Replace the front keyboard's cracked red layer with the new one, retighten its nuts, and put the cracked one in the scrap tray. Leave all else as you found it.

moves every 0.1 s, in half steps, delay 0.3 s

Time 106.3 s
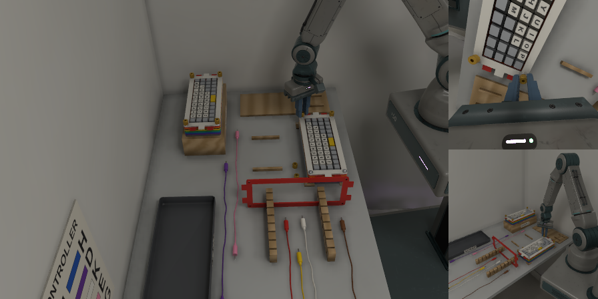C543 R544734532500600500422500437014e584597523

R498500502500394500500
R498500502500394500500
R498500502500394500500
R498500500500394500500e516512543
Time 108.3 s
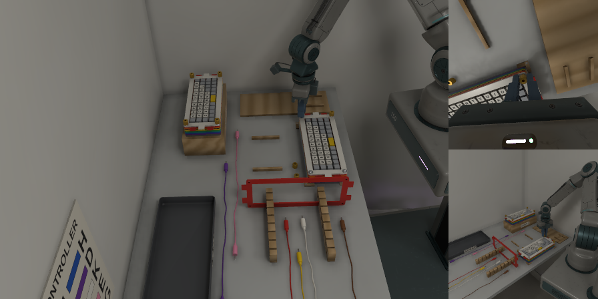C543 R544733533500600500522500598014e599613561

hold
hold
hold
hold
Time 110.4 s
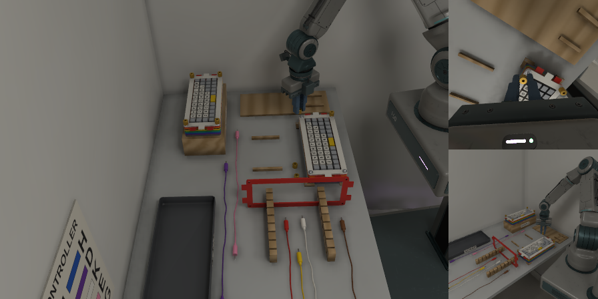C543 R541729531500600500593500537014e595604550

R487498494500608500500e481488463
R487500494500610500500e480490461
R485504492502610500500e476492458
R487514492502608500500
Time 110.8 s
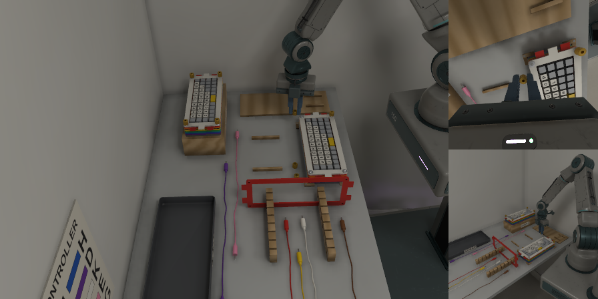C543 R537729529500600500591500458014e590601541

R492542497502602500500
R496568499500590500500
R498566500500566500500
R500548502500544500500
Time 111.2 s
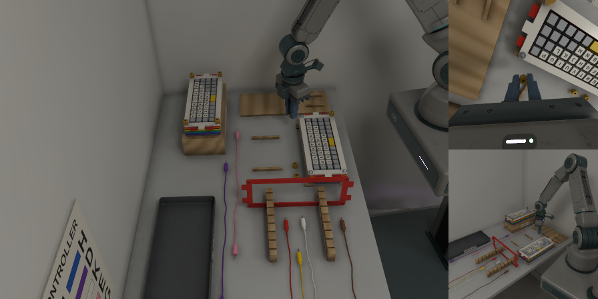C543 R535733527500600500534500406014e583601532

R502530500502522500500
R500520500
R500510500500500500500
hold
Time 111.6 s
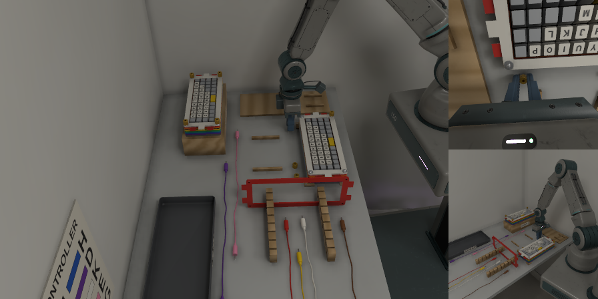C543 R535745528500600500498500400014e574608529

hold
R500506500500500500512
hold
hold
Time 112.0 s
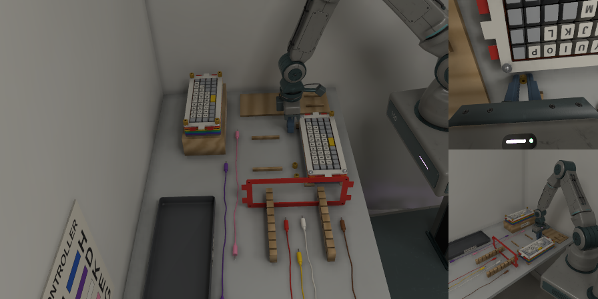C543 R535745528500600500498500400014e574608529

R500498498
hold
hold
hold
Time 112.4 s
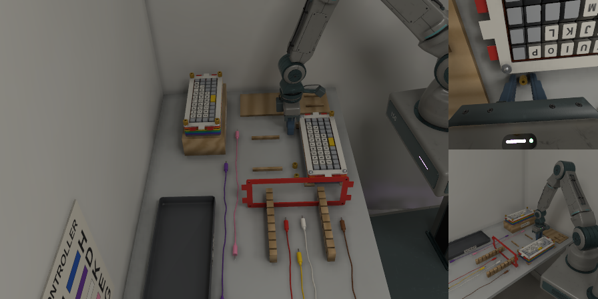C543 R535746528500600500498500400026e574609529

R500478500500514500500
R500454500500532500500
R502426500500552500500
R504414501500572500500
R514436502500590500500
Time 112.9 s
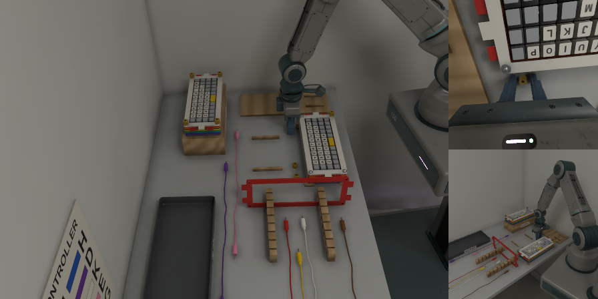C543 R534743527500600500491500400026e576605527

R528468504500602500500
R534492505500608500500
R536498505502610500500
R538500506502610500500e508490473
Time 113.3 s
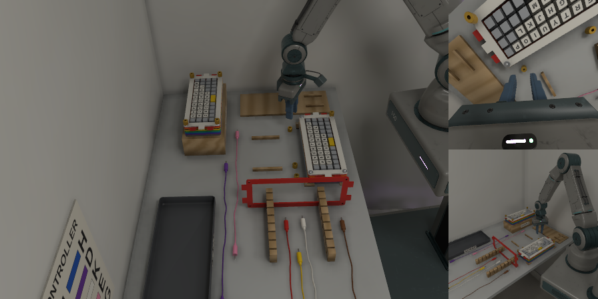C543 R537729528500600500438500421026e585596520

R538500506500608500500
R538502506500608502500
R536500503500608500500
R536500503500608500500
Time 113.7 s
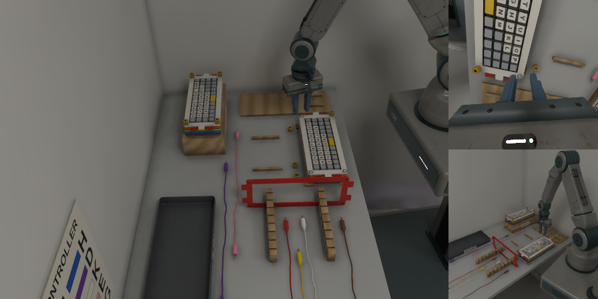C543 R545728529500600500400500491026e586593513

R538500506500610500500
R538502506502610500500
R538502504502608500500
R538500504500608500500
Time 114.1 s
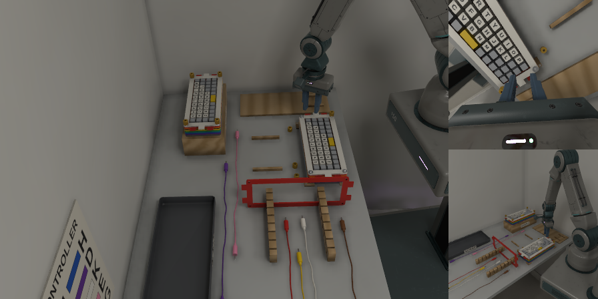C543 R552728529500600499418500558026e587592509

R538500506500608500500
R534500505500604500500e502498486
R532502505500596500500
R526500504502574500500
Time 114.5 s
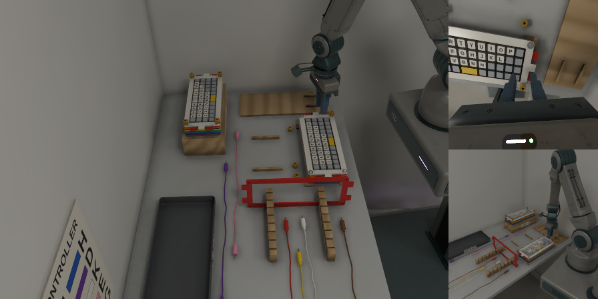C543 R561729531500600500496500600026e588591502

R518500503502550500500
R510500500500526500500
hold
R500500502
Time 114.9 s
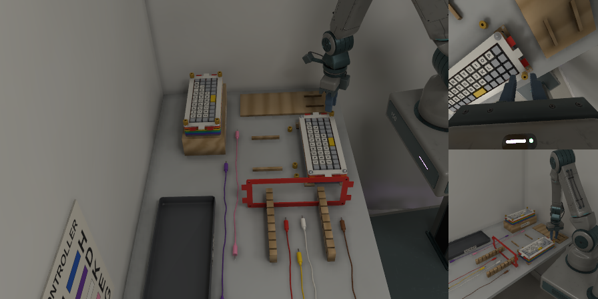C543 R567729532500600500556500583026e588590500

hold
R500500500500500500500
hold
R500508500
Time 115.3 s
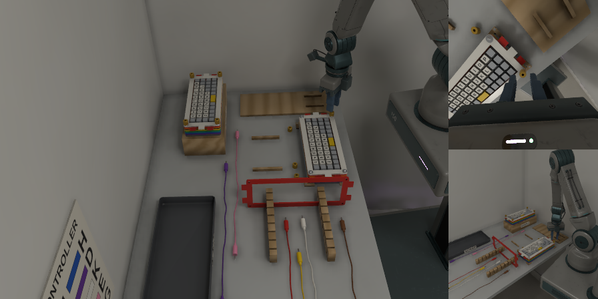C543 R568729532500600500562500579026e588591500

R500520500
R500528500
R502530500
R502522500
hold
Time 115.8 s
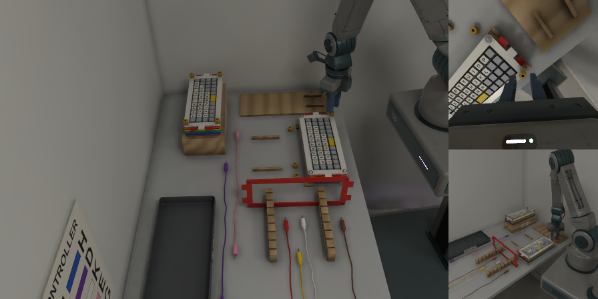C543 R568732532500600500562500578026e585593502

hold
R500500498
hold
hold
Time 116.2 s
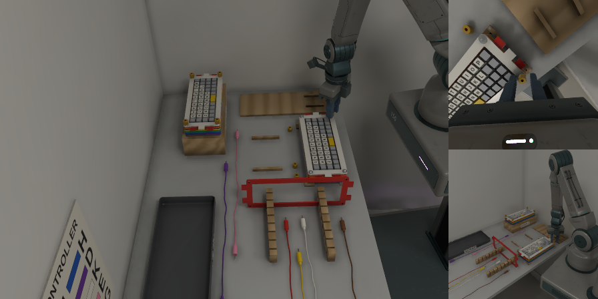C543 R568735532500600500562500578026e583594505

hold
hold
R496500501
hold
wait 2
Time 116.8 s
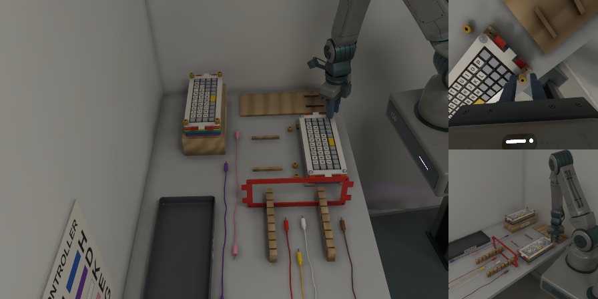C543 R568735532500600500562500578026e583594505

R502500500500494500474
R500500500500482500500
R500500500500448500500
R500500500500414498500
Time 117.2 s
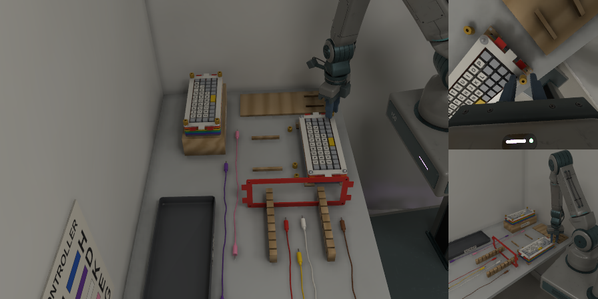C543 R567735532500600500561500579014e583594505

R500500500500398498500
R500500500500394500500
R500500500500394500500
R500500500500394500500
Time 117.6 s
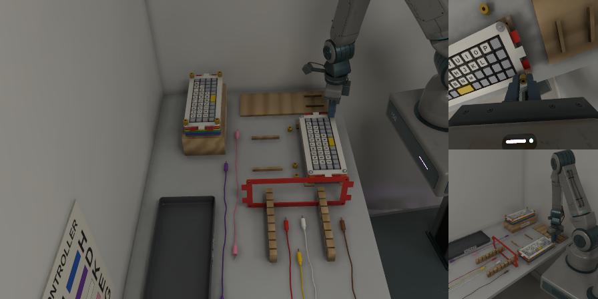C543 R567735532500600500521500598013e584594508

R500500500500394498500
R500500500500394498500
R500500500498394500500
R500500500498396500500
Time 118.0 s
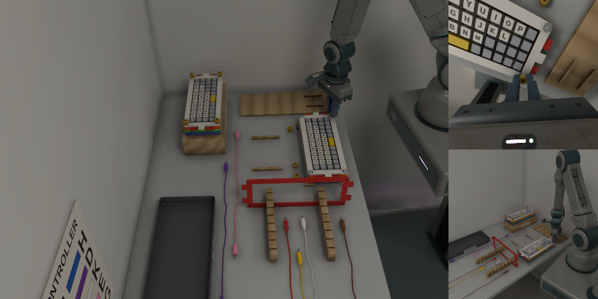C543 R567735532500600500437500578013e588593515

R500500500498396498500e512500528
R500500498500394498500
R500500498500394500500
R500500498498396500500
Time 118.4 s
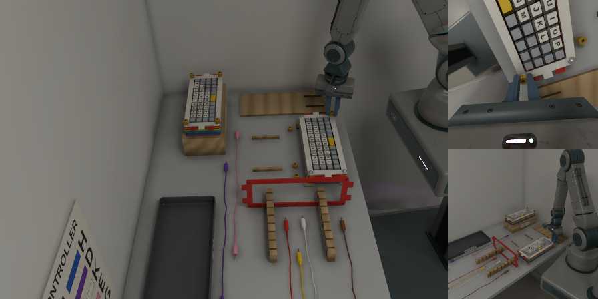C543 R568735532500600500401500510013e590592520

R500502498498396500500
R500502498498394500500
R500502498500394500500
R500502498500394498500
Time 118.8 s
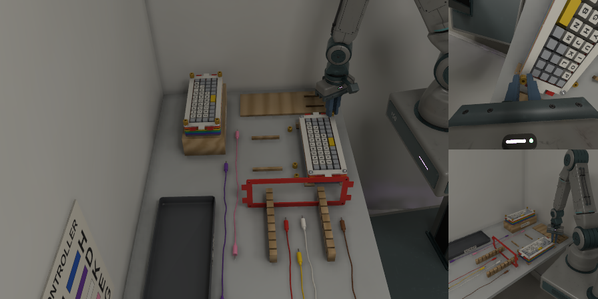C543 R568735532500600500422500437013e593592525

R501502496498396498500
R501502496498396500500e515506537
R501502496498394500500
R501502496498394500500
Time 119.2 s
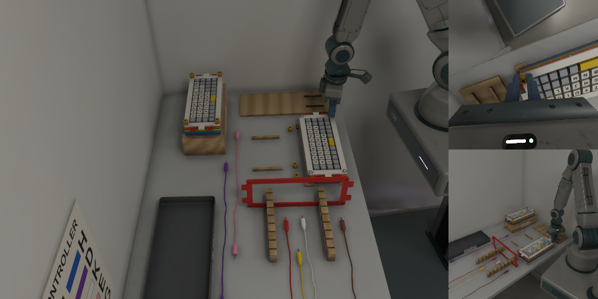C543 R568735532500600500490500401013e595593530

R501502494498394500500
R501502494498396500500
R501502494498396500500
R501502494498394498500e519518545
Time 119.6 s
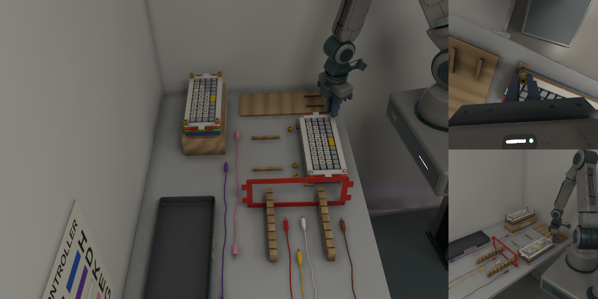C543 R567735532500600501563501423013e598594537

R501504494498394498500
R501504494496394499500
R501504492496394499500
R501504492496394499500
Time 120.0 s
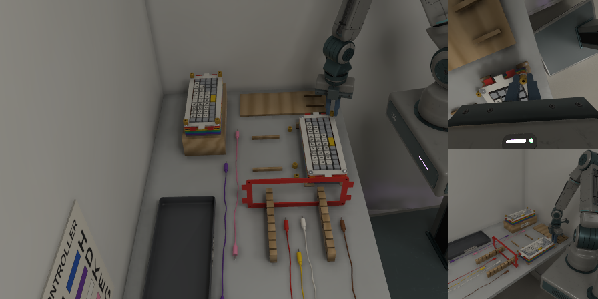C543 R567735532500600501600500490013e602597545

R501504492496396499500
R503504492496396499500e518526541
R503504492498394500500e516526541
R503504492498400498500e513526536
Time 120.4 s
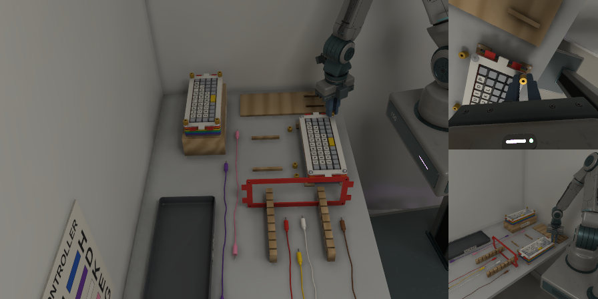C543 R567735532499600501577500563013e606600552

R503504492498438498500e507518523
R503504492496478497500e500508510
Re497504504
hold
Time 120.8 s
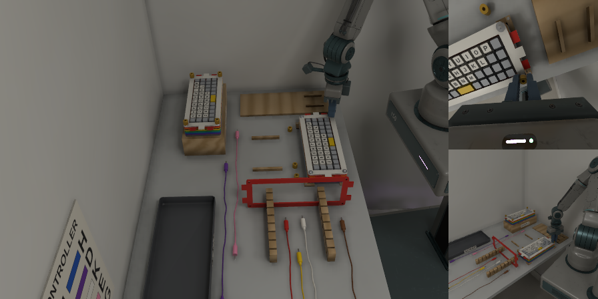C543 R567735533499600501523499597013e610604559

R503504492498502500513
R503504492498508500500
R503502496498520498500
R500500500500554498500
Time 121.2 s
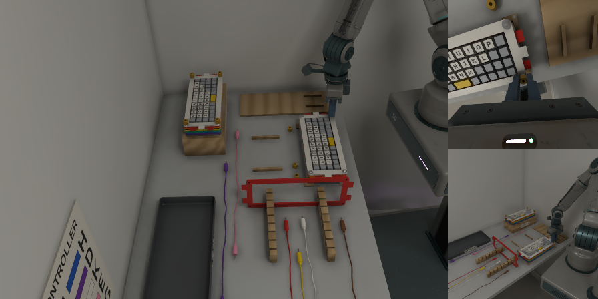C543 R567735532499600500520500598026e610604559

R500500502500588500500e487486478
R500500500500604500500
R502500500500606500500
R500500500502606498500e483484467
